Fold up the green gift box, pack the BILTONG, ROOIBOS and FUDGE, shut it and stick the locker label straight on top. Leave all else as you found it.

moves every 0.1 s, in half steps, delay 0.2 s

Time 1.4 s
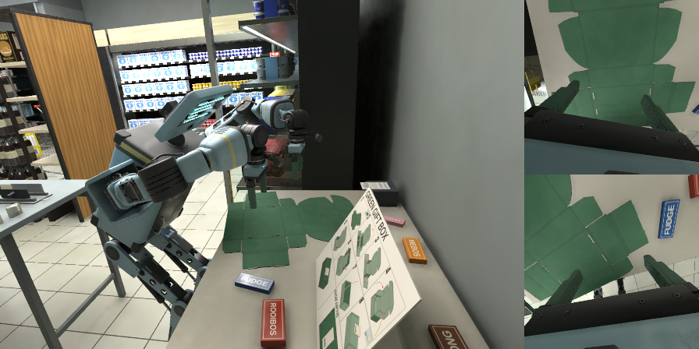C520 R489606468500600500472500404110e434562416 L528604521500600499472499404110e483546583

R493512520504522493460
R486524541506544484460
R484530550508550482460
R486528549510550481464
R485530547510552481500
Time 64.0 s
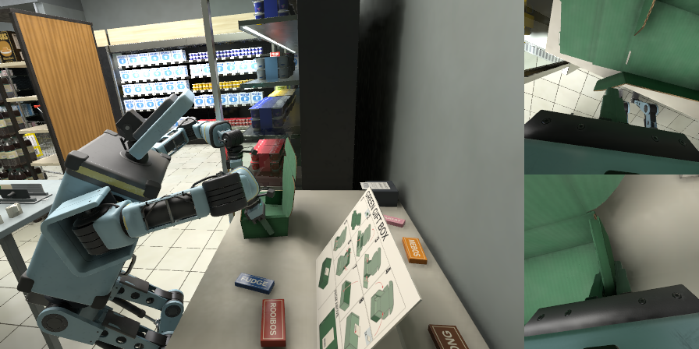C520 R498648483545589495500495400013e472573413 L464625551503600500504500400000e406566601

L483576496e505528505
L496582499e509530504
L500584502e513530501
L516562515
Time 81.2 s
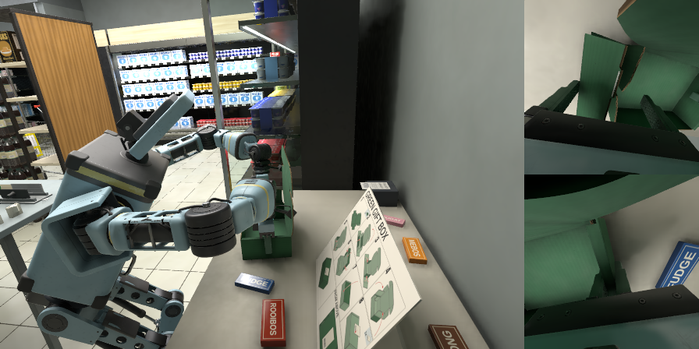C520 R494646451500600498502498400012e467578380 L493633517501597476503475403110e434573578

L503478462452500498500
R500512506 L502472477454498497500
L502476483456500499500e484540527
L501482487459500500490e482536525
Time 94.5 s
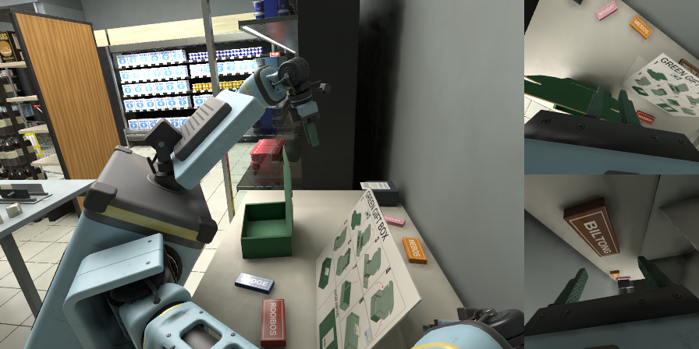C520 R586634357517572568402505519089e506588290 L535558463526597504515500401025e462539497

hold
hold
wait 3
R504526501
R508554500
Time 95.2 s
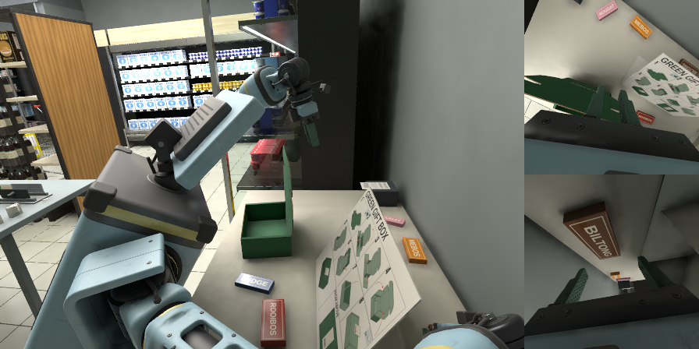C520 R586636357517572568402505519089e506588290 L535558463526597504515500401025e462539497

R508558500
R506544499
R504528499
R502518500
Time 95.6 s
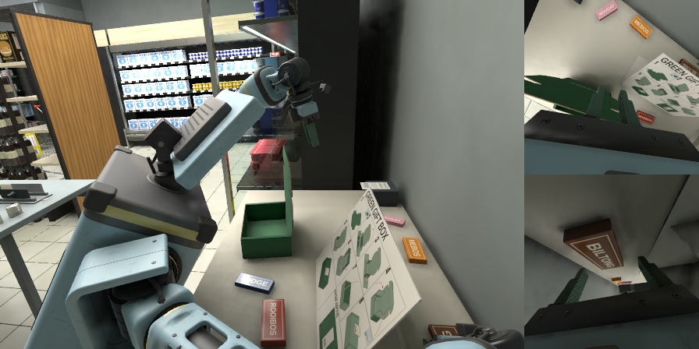C520 R587644357517572568402505519089e507592292 L535558463526597504515500401025e462539497

R500510500
hold
hold
R500500500498500500460
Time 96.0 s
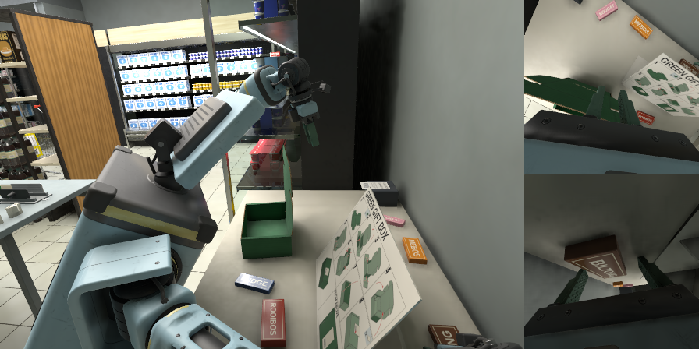C520 R588650357517572568402505519089e508594292 L535558463526597504515500401025e462539497

R500500500500500500460
R500500500500500500460
R500500500500500500460
R500500500500500500460
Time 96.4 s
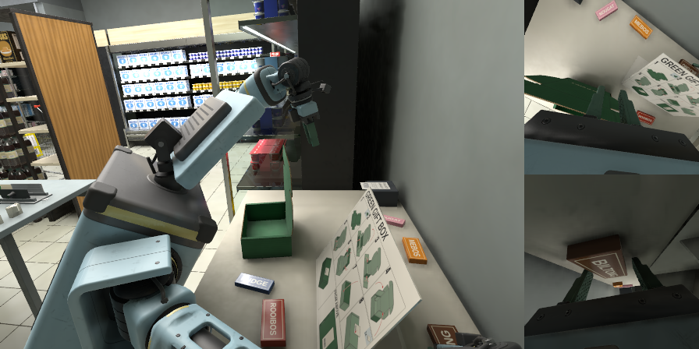C520 R588650357517572567402505519063e508594293 L535558463526597504515500401025e462539497

R500500500500500500490
R500502500500500500490
R500502500500500500490
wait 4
R498478500
R494452501
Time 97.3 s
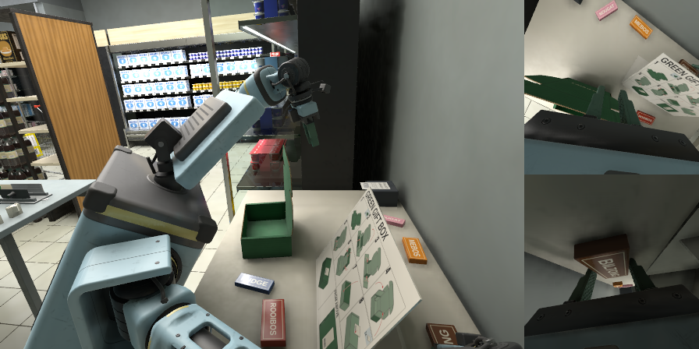C520 R588650357517572567402505519057e508594293 L535558463526597504515500401025e462539497

R492426502
R492412502e491464490
R492406502e492462492
R490408502e495470495
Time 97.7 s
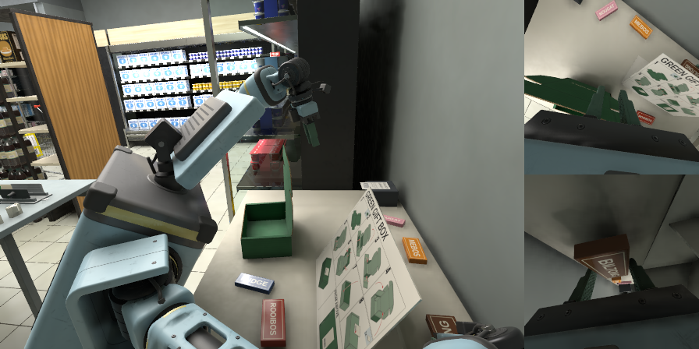C520 R587640357517572567402505519057e507591291 L535558463526597504515500401025e462539497

R490410502e493472498
R492408502e496466501
R492410502
R490408502
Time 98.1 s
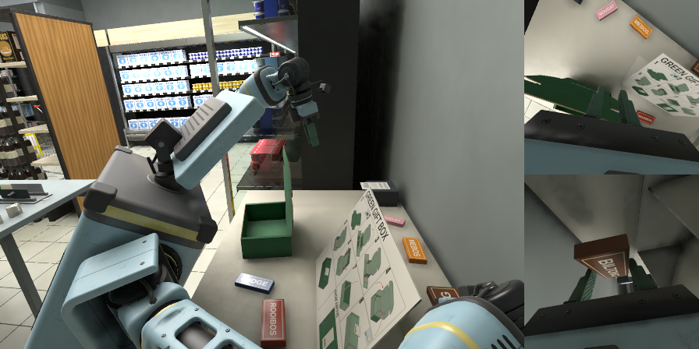C520 R585620358517572567402505520057e505583289 L535558463526597504515500401025e462539497

R488410503
R488410503
R486408503
R484410502
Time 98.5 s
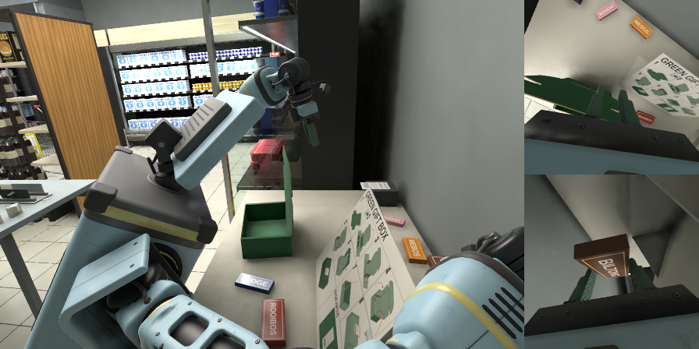C520 R583600358517572567402505520057e505576290 L535558463526597504515500401025e462539497

R484418504
R488430503e501466514
R492452502
R494474501
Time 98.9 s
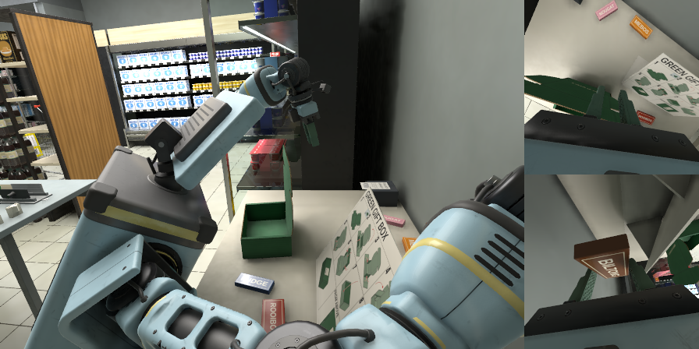C520 R580581358517572567402505520057e505570293 L535558463526597504515500401025e462539497

R498492500
R500496500
hold
hold
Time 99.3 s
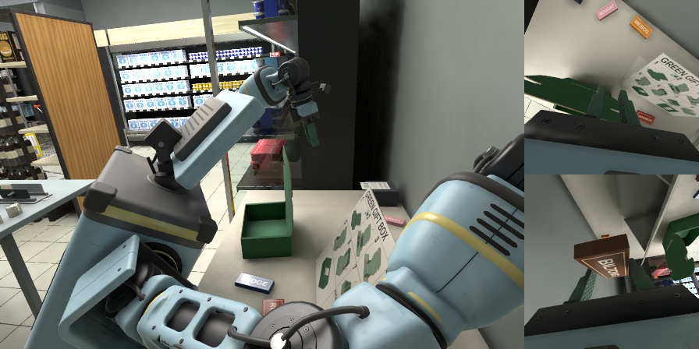C520 R579574359517572567402505520057e505566294 L535558463526597504515500401025e462539497

hold
R500496500 L500496500
R500486498e507502502 L498486500e506498500
R498472499e509498504 L498472499e509492502
R500462500e508484506 L498462499e508480500
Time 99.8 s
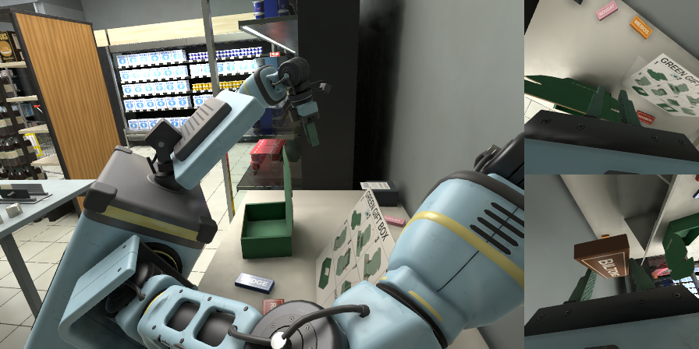C520 R579573359517572567402505520057e505566294 L535558463526597504515500401025e462539497

R500452500500498498500e509474510 L500452498e507472494
R498442500e507468513 L498444500e503464489
R498442499e505464511 L498442500501500498500e501460487
R500450500e504466509 L500450500e499462490
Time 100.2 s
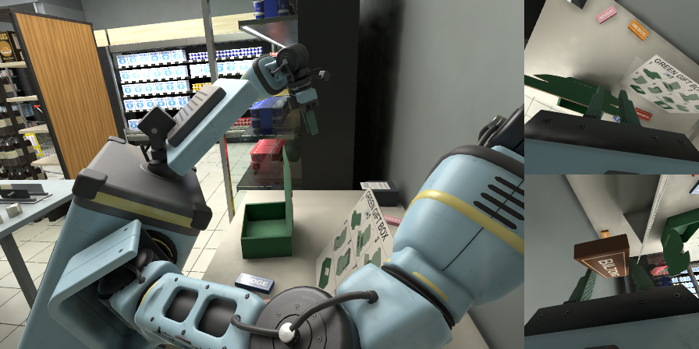C520 R579563359518572567402506519057e507563296 L535548463526596504515500401025e463534496

R500456500e502466508 L500456500e500464492
R500458500e499464504 L500458500e498462492
R500458500e499464504 L498458499e498462492
R500458500e499464504 L498458499e496462493
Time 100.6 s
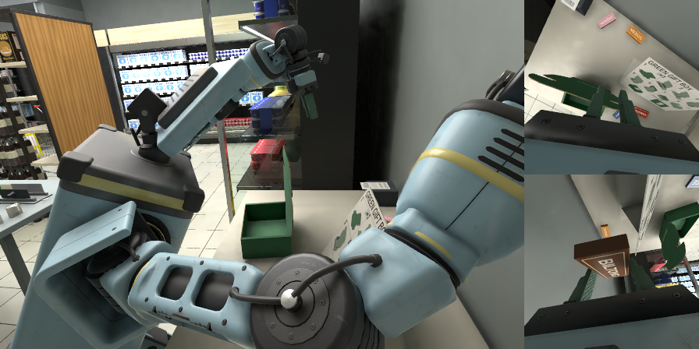C520 R578553358518572567402506519057e508555298 L534538463527596504515500401025e463526494

R498456500502500500500e497462505 L500458500e496460491
R498456500e497460505 L500458500e496458491
R500458500e496458507 L500460500e494458491
R502460500e497458511 L500460500e493458489
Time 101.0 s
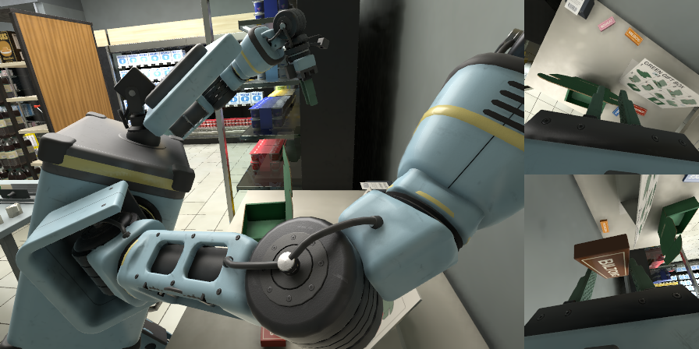C520 R578542359518571568402507519057e508547300 L534527463527596504515500401025e463517492

R502470500498500500500e497462511 L502468501e495464489
R502484501e494470510 L504484501500500502500e496472493
R505500503499502502500e500488508 L506500500499500502500
R504506501 L505504503
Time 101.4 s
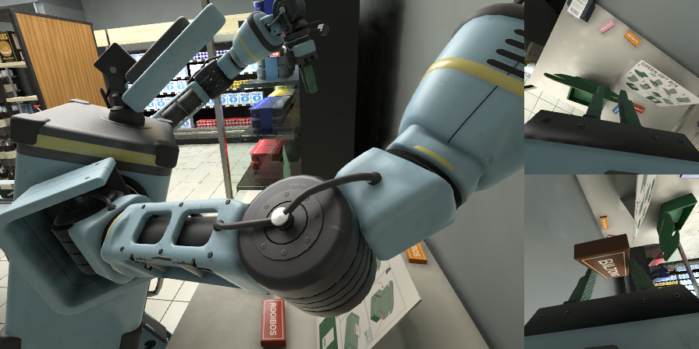C520 R578534359518572568402506519057e507538302 L534519463527596504515500401025e461508490

hold
L498490499
hold
hold
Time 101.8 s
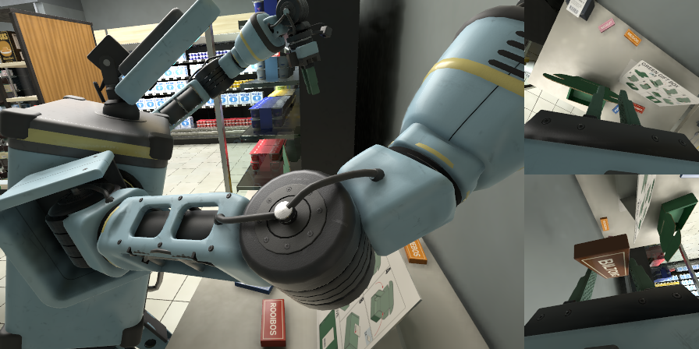C520 R579535359517572567402505520057e507537303 L535520463526597503515500401025e462507489

B500502500
B499505499
B498509497
L497498503500500500500 B497514495
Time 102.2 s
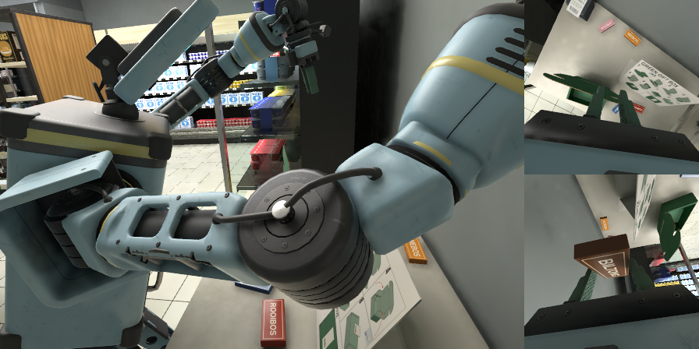C520 R579535359517572567402505520057e507536303 L535520463526596504515500401025e461507490

B496519494
B495523493
B495526492
L499498502 B494529491
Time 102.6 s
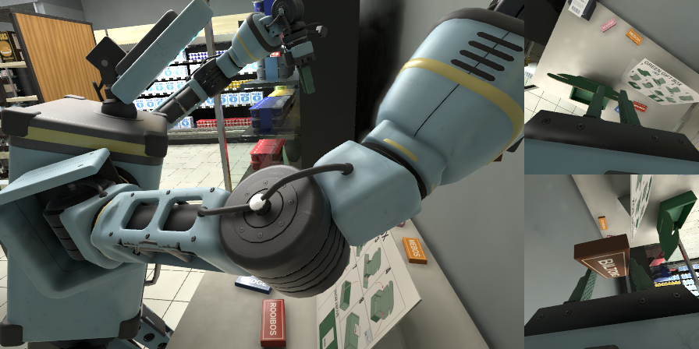C520 R575535362519572567402505521057e502536307 L532520467526597503513500401025e460507494

B493531490
B493534489
B493536489
B493536489
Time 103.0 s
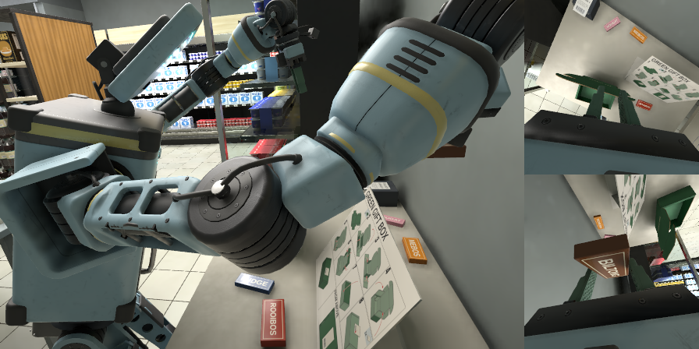C520 R567535369520572566403505524057e493536315 L528520475526597503511500401025e456507503

B492536488
B492537488
B493536489
B493534490
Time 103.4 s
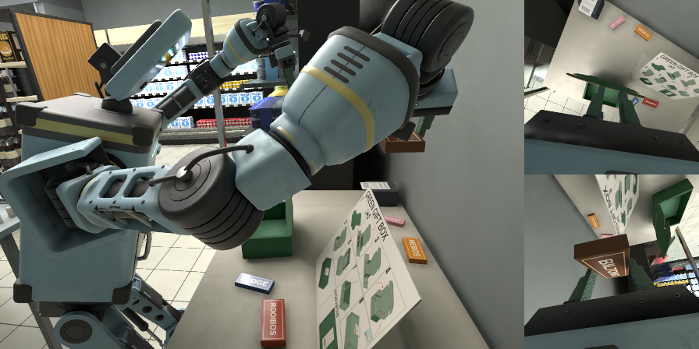C520 R558535378523572565404506527057e482536326 L522520485526597502507500400025e451507516

B493532490
B494530490
B495527491
B495523493
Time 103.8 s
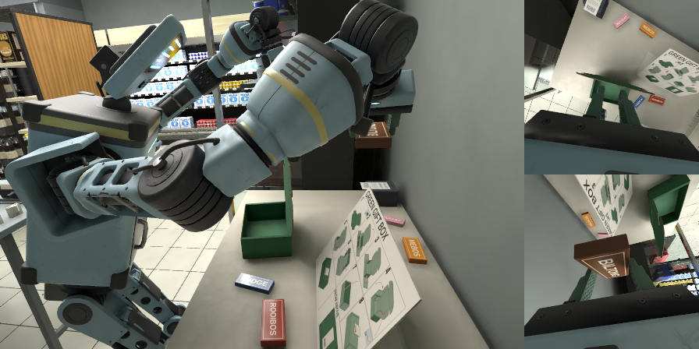C520 R549535387525572565405506531057e472536338 L517520495526597501504500400025e448507528

B496519494
B497515495
B498510497
B499506498
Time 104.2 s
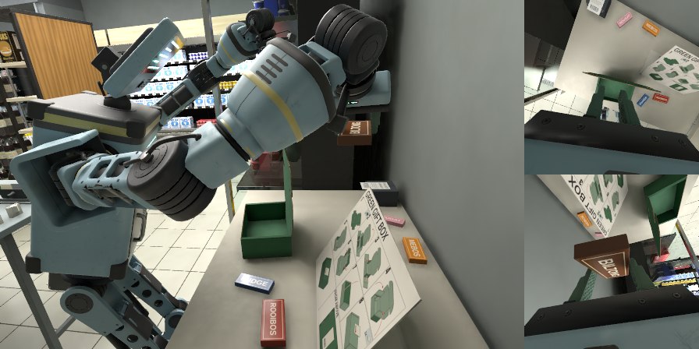C520 R544535392526572564406506533057e466536345 L514520501526596500502500400025e445507536

hold
hold
hold
hold
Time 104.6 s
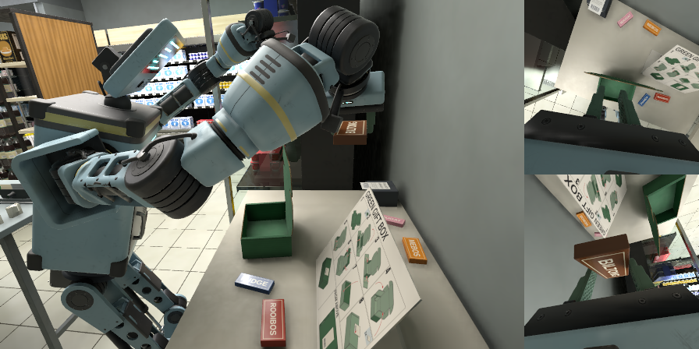C520 R543535393527572564406506533057e464536348 L514520503526597500501500400025e445507539

hold
R470522526500498500500
R440544550498494500500
R428552557499492502500
